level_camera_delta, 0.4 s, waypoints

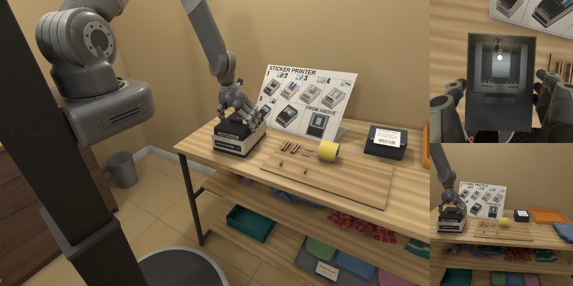R 53 454 915, 18 95 26, 83 -1 -56, 142, tips 0 -85 175, 30 81 179, 0 80 179, -30 81 179. Base. Camera 572, -6 52 85, 99 11 0

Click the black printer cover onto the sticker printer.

R496451496500500500510t500491501i500510500m500509500r500509500 B500500500
